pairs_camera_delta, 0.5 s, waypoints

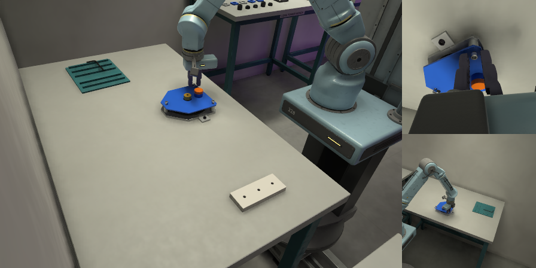R -30 -171 1003, -5 78 62, 96 -14 25, 17. Base. Camera 543, 6 -78 -62

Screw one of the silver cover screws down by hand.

position x=+7 y=+4 z=-4 rotation rx=+3.5 ry=-52.3 rz=-42.2 grip=-1 | base forward=+0 left=+0 turn_left=+0.0
